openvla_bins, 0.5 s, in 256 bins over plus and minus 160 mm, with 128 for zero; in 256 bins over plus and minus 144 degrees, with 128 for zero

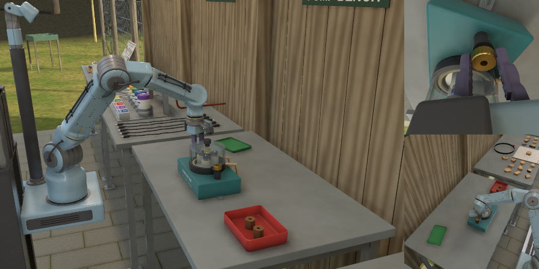R -26 44 1610, 1 95 31, 66 -24 71, 28. Base. Camera 671, -1 -95 -32

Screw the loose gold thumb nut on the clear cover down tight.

125 125 137 129 174 143 72 128 128 128
